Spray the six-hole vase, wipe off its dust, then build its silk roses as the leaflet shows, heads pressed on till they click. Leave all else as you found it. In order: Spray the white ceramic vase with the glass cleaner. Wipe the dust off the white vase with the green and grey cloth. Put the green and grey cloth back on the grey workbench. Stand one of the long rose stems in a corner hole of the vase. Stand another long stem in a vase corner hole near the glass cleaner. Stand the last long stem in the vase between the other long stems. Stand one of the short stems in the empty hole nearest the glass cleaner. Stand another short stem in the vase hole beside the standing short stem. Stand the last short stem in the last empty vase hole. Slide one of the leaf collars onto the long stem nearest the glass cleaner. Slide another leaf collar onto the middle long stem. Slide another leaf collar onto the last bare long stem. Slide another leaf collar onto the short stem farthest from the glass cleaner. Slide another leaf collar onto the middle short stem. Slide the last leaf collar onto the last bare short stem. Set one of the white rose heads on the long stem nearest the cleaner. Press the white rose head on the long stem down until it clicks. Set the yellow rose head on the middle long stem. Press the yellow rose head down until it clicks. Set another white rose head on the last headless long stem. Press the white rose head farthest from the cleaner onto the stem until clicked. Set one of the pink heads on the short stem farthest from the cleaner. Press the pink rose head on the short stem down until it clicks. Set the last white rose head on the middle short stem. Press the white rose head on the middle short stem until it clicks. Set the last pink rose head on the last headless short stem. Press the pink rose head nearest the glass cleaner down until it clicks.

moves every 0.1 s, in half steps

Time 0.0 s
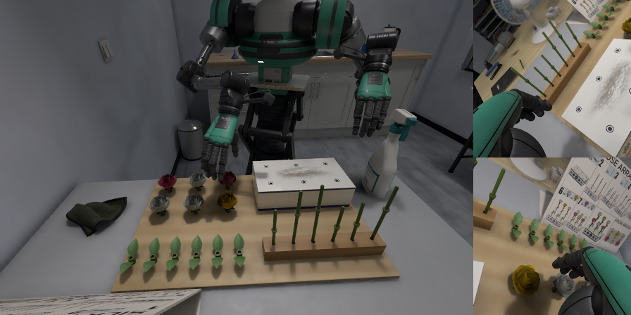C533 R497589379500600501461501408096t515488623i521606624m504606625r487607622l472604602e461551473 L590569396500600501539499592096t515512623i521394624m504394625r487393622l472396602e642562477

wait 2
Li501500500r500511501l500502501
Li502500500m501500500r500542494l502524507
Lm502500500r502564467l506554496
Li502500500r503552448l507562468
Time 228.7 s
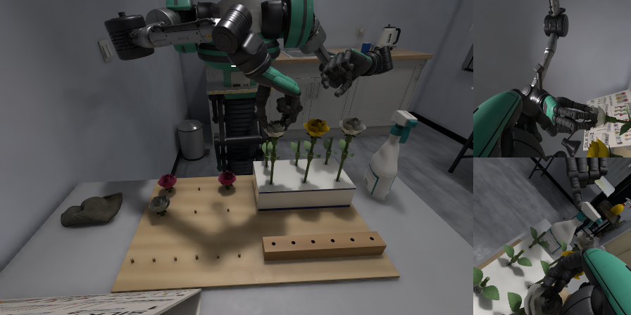C533 R527556373500600500595500530036t515520624i524570625m506572625r490541561l479540555e438511410 L565543394454545423582554483010t515471624i515435625m506457574r490460566l478461559e614558502

R499490498i500501500m500501500l500499501
R499474498t500498500i500502500m500502500
R486460501t500498500i500504500m500504500
R461454503t500492500i500510500m500509500r500500502l500500502e469478507
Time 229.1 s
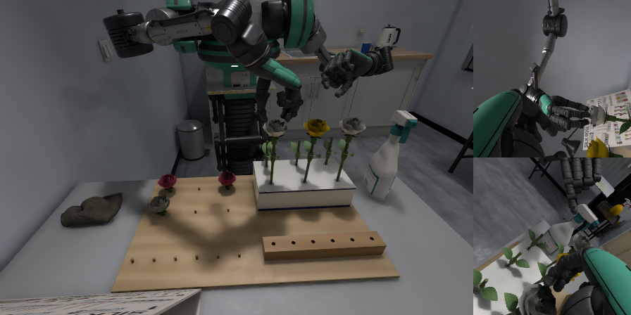C533 R526551373499600501595501530040t515518624i524572625m506574626r490541562l478539556e437510411 L566543393454545423582554483010t515471624i515435625m506457574r490460566l478461559e614558502

R434464505t500487500i500515500m500513500r500499503e446482516
R411480508500502500500t500488500i500514500m500512500r500499503e427494524
R406508515497506500500l501500501e417510535
R414536521492512499500r500500501l501500501e409516546
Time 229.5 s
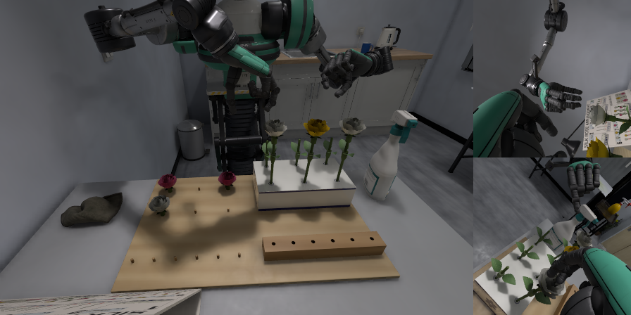C533 R509547375499600499596501528067t515506624i524588626m506588626r490540565l478539558e422508416 L566543394454545424582554483010t515471624i515435625m506457574r490460566l478461559e614558502

R436558529484518500500r500500501e414516553
R461582537482522500500l500500501e427522553
R481586539479524499500
R486590540479526499500
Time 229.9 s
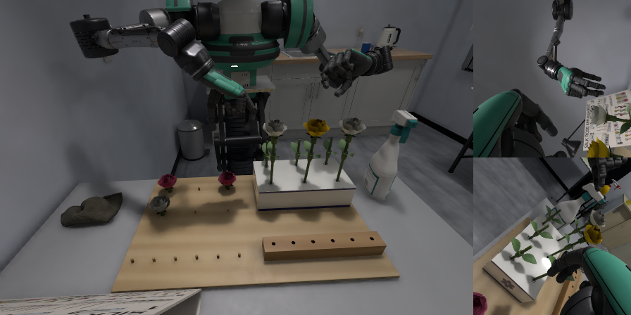C533 R499562381499599486599503512069t515505624i524589625m506588626r490540566l479539559e406512426 L565543394454545423582554483010t515471624i515435625m506457574r490460566l478461559e614558502

R488590539477526501500
R488590539477526501500
R488590539479524499500
R489592540477524498500
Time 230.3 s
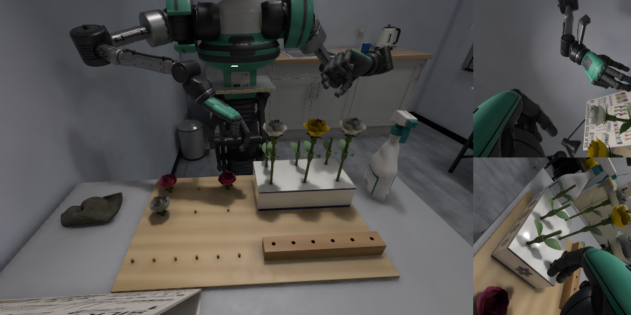C533 R496582389495595471600503492069t515505624i524589625m506588626r490540566l478539559e399518434 L566543394454545423582554483010t515471624i515435625m506457574r490460566l478461559e614558502

R491582536479522499500
R493562526483518501500
R494538515488512502500
R497516505494506499500
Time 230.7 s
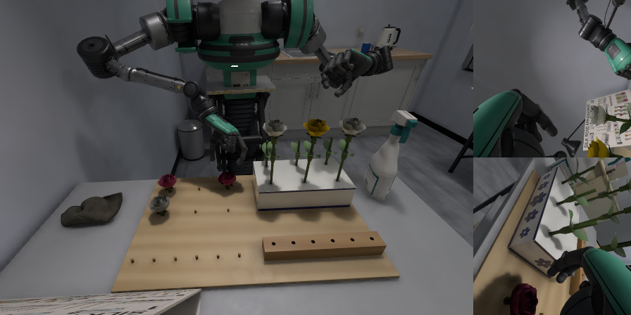C533 R495595395490591460598501479069t515505624i524589625m506588626r490540566l478539559e397527439 L565543394454545423582554483010t515471624i515435625m506457574r490460566l478461559e614558502

hold
hold
hold
R501522489
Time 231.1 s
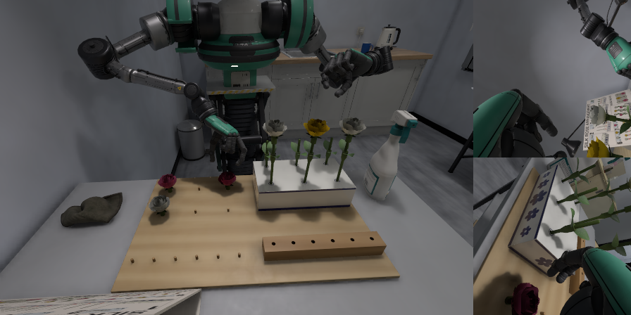C533 R495596394490591460598500478069t515505624i524589625m506588626r490540566l478539559e397527440 L566543394454545423582554483010t515471624i515435625m506457574r490460566l478461559e614558502

R503544479498500501500t500503500i500498500m501497500
R505552481t500506500i500495500m501495500e517518486
R503548487
R499538493t500505500i500495500m500495500
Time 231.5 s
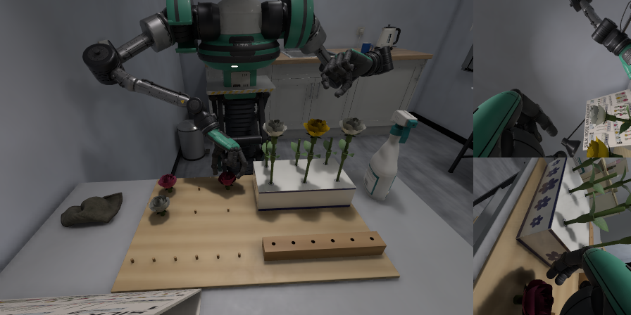C533 R495607391490591459597501478059t515510624i524584625m507584626r490540566l478539559e401531438 L566543393454545423582554483010t515471624i515435625m506457574r490460566l478461559e614558502

R499526498t500505500i500495500m500495500
R500512500i500495500m500495500
Rt500504500i500495500m500494500
Rt500504500i500495500m500494500
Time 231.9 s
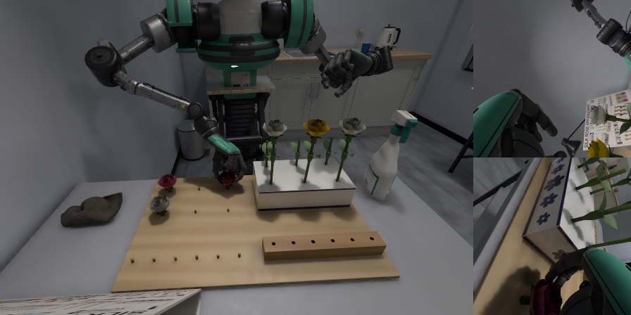C533 R495609391490591459597501478050t515514624i524579625m507578626r490540566l478539559e401533438 L565543394454545423582554483010t515471624i515435625m506457574r490460566l478461559e614558502

Rt500504500i500495500m500494500
Rt500499500i500495500m500500499
Rt500505500i500498500m500497499
Rt501511499i499497499m499495498r500500497l500500498
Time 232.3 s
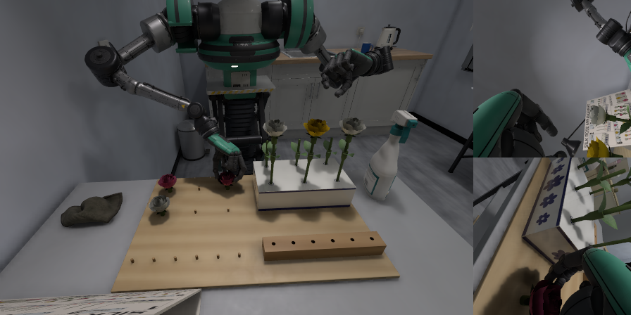C533 R495609391490591459597501478047t515514625i524576626m507576625r490540566l478539559e401533438 L566543394454545423582554483010t515471624i515435625m506457574r490460566l478461559e614558502

Rt501517498i499495499m499492498l501500497
Rt501515498i499494499r500500497
Rt500515498i500492499m500491498r500500497l501501497
R500498500t500518497i499490499m500490498r500500497
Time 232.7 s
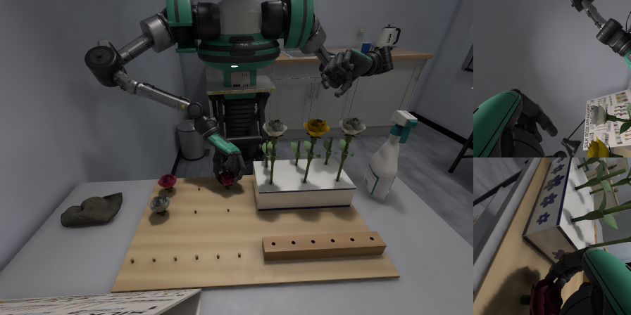C533 R495609391490591459597501478045t515516624i524576625m506576625r490540563l479540556e401533438 L566543394454545423582554483010t515471624i515435625m506457574r490460566l478461559e614558502

R500488500t501528493i499486497m500485496r500500497l500500498
R500476500t502532492i498485497m500484495r500500497l500500498
R500454500t502533491i498484497m500482495l500500498
R500432500r500501497l500501498
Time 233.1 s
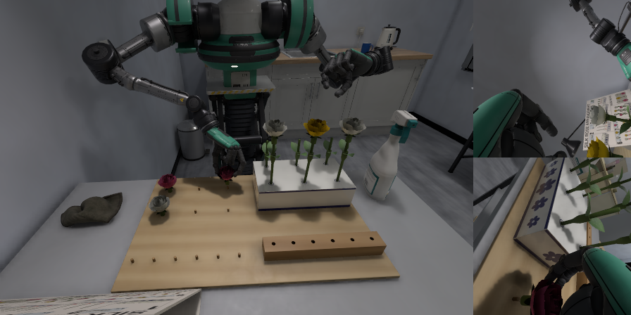C533 R495602390490591459597501478043t515517624i524575625m506575625r490540559l479540553e400531438 L565543394454545423582554483010t515471624i515435625m506457574r490460566l478461559e614558502

R503414503500494500500l500501498
R508406506500488500500
R516410510500480500500
R521418513500472500500r499501499l500501499
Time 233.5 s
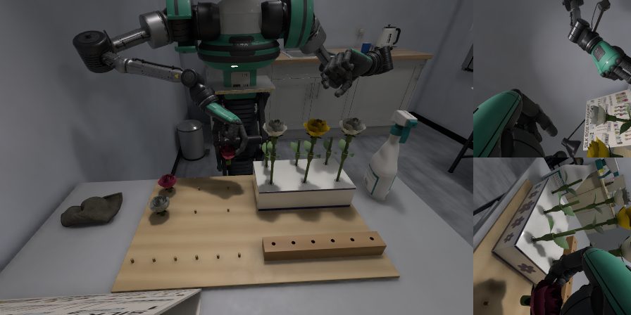C533 R497585392494591458599501486043t515517624i524575626m506575626r490541557l478541552e397522437 L565543394454545423582554483010t515471624i515435625m506457574r490460566l478461559e614558502

R521426513500466500500
R524430514500464500500e503458487
R534432513502466499500r500502499e511462478
R546436512502468499500
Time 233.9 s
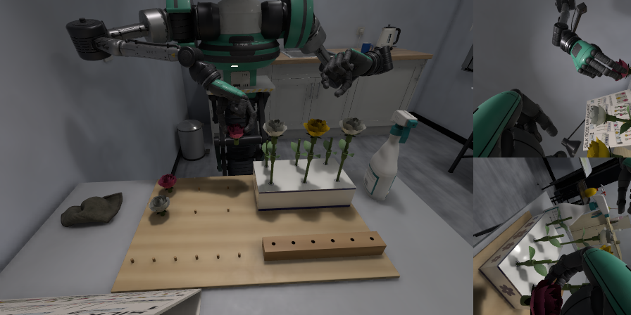C533 R504568395506590458599500515043t515517624i524575626m506575626r490543556l478542551e398514435 L565543394454545423582554483010t515471624i515435625m506457574r490460566l478461559e614558502

R565454506501474502500
R584472501501482502500
R588490497
R580502496502498499500
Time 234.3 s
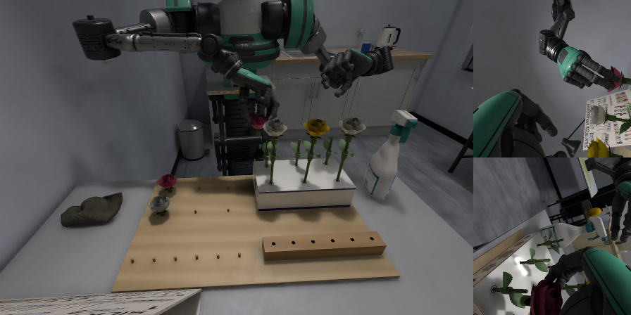C533 R521563395510591460597501526043t515517624i524575626m506575626r490543556l478542551e410512423 L566543393454545423582554483010t515471624i515435625m506457574r490460566l478461559e614558502

R551504497
R524502498499500498500
R507500499
hold
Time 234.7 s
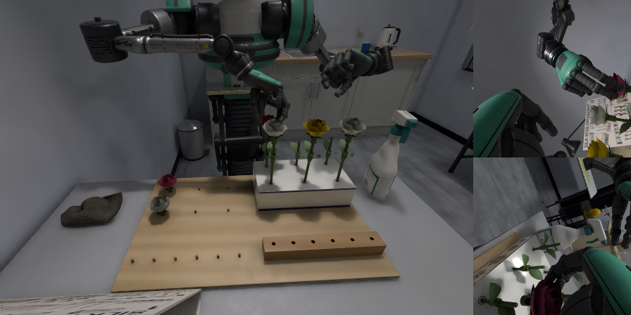C533 R527564395510591459597501526043t515517624i524575626m506575626r490543556l478542551e416513419 L566543394454545423582554483010t515471624i515435625m506457574r490460566l478461559e614558502

hold
hold
R494500492503500497500
R489502486505500493500e486498509
R491502489
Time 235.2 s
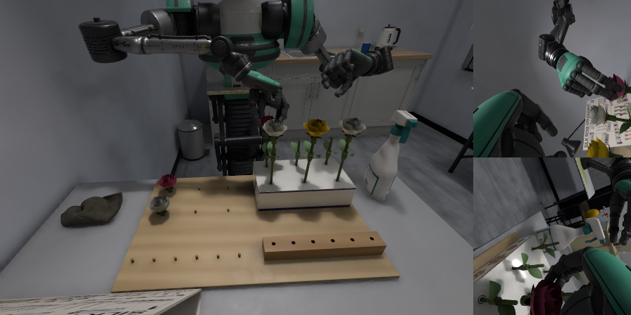C533 R526564394512591461597498526043t515517624i524575626m506575626r490543556l478542551e415514420 L566543394454545423582554483010t515471624i515435625m506457574r490460566l478461559e614558502

R496500495502500499500
hold
hold
R501504502
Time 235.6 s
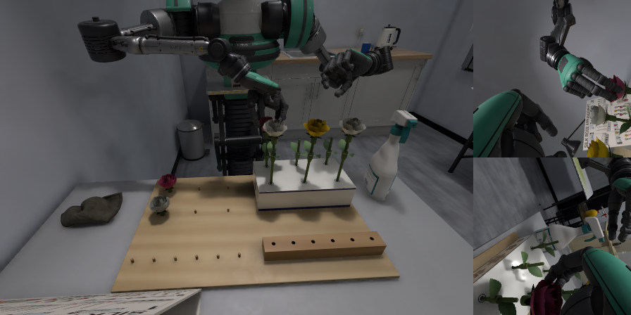C533 R525564393513592462597497526043t515517624i524575626m506575626r490543556l478542551e415513420 L566543394454545423582554483010t515471624i515435625m506457574r490460566l478461559e614558502

R500510503
R498514501
R500514500
R500514500
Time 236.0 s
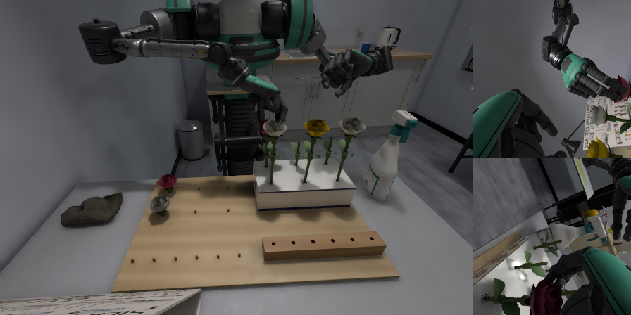C533 R525567393513592462597497526043t515517624i524575626m506575626r490543556l478542551e415514420 L565543394454545423582554483010t515471624i515435625m506457574r490460566l478461559e614558502

R501512502
hold
R498504501
hold
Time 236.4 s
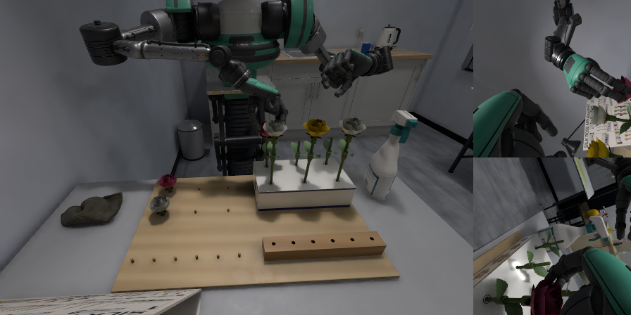C533 R526568394513592462597497526043t514517624i524575626m506575626r490543556l478542551e415515420 L566543394454545423582554483010t515471624i515435625m506457574r490460566l478461559e614558502

R500502500
R500502500
R500510500
R500518500
R500516500
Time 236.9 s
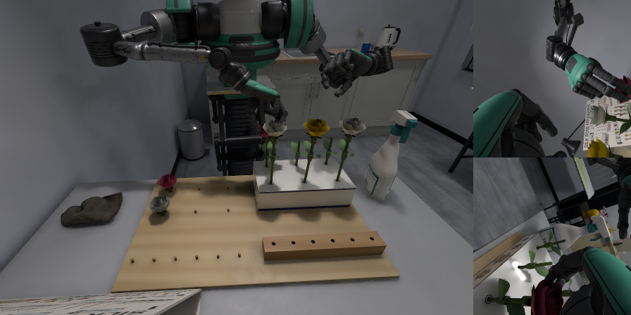C533 R526569394513591462597497526043t514517624i523575626m506575626r490543556l478542551e415516420 L566543394454545423582554483010t515471624i515435625m506457574r490460566l478461559e614558502

hold
Rt505532491i499484496
hold
Rt504525494i499488497m499487496
R500504500t501509499i499496500m500495499
R500500500503500500500t500499500i499501500m500501500
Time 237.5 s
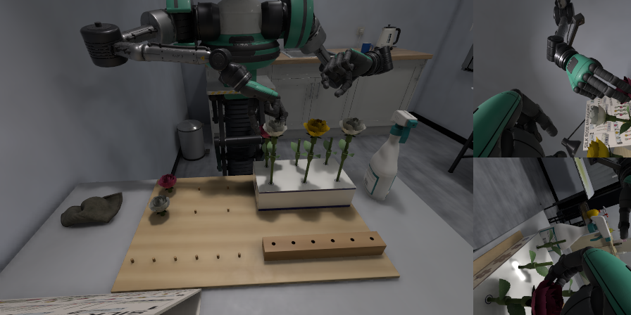C533 R526570394513591462597497526043t513516624i524574625m506575626r490543556l478542551e415516420 L566543394454545423582554483010t515471624i515435625m506457574r490460566l478461559e614558502

R502498499508498504500i499502500m500502500
R500496497515498506500t500499500i500502500m500502500
R501492494525498508500t500499500i500503500m500502500
R502488493532498510500t501495500i500506500m500505500r500499501l500499501
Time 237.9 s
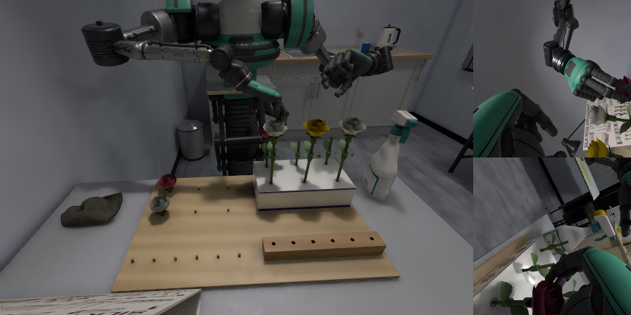C533 R526569394510596472596498527049t513514624i523577625m506578626r490543556l478542551e418515418 L566543394454545423582554483010t515471624i515435625m506457574r490460566l478461559e614558502

R503486495534496513500t501496500i500505500r500499502
R503486495534496513500t502498500i500503500m500503500r500498506l501498505
R502490496529496510500t501501500r500499504l501499503
R502492499521498506500r500498507l501499506
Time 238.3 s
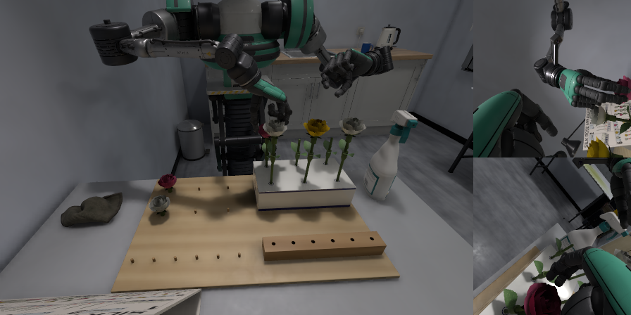C533 R526567394502600494596500529056t514511624i523582625m506582626r490541559l478540554e425515415 L566543394454545423582554483010t515471624i515435625m506457574r490460566l478461559e614558502

R500496500511500504500t501501500r500499505
Rt501501500l500499504
Rr500500502l500500502
Rt500503500i500497500m500497499l500500501
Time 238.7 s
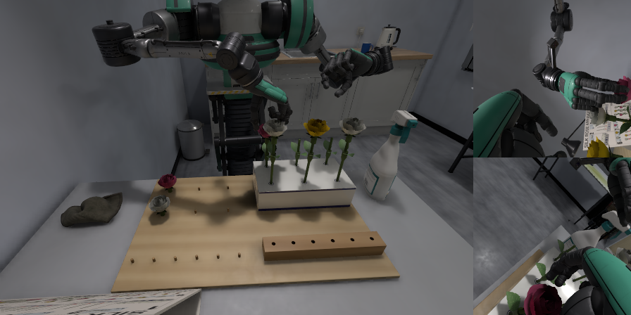C533 R526567394499600501596500529055t515512624i523582625m506582626r490540565l478539559e427515414 L565543394454545423582554483010t515471624i515435625m506457574r490460566l478461559e614558502

Rt500505500i500492500m500494499
Rt500505500i500495500
Rt500504500i500495500m500495500
Rt500504500i500496500m500496500
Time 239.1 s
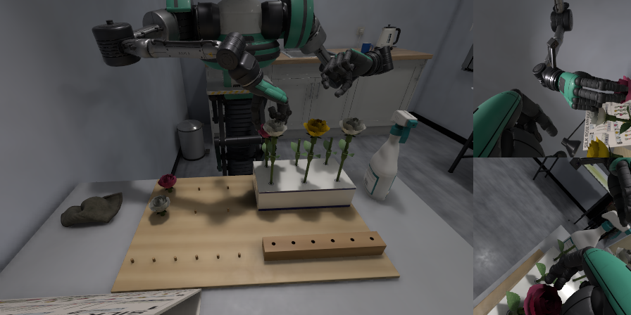C533 R526567394499600501596500529043t515517624i523575625m506575625r490540566l478539559e427515414 L566543394454545423582554483010t515471624i515435625m506457574r490460566l478461559e614558502

Rt500504500m500496500
Rt500504500
Rt500507499i500496499m500497499r500500499
Rr500500498l501500499
R500506500t500507499i500496499m500496499l501500498
R500512500m500495499r500500498
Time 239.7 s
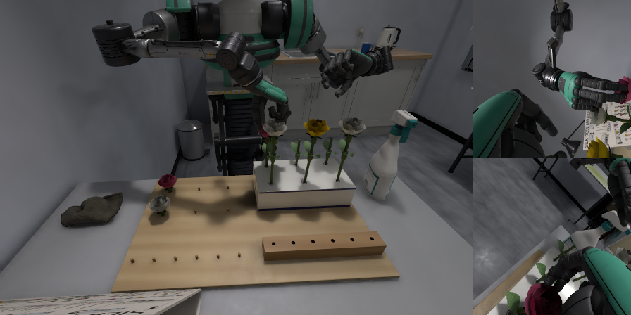C533 R526567394500600501596500529036t515521624i524571625m506573625r490540564l479539558e427515414 L566543394454545423582554483010t515471624i515435625m506457574r490460566l478461559e614558502

R500516500t501506499l500500498e500500500
R498518501
R497518500r500501499
hold
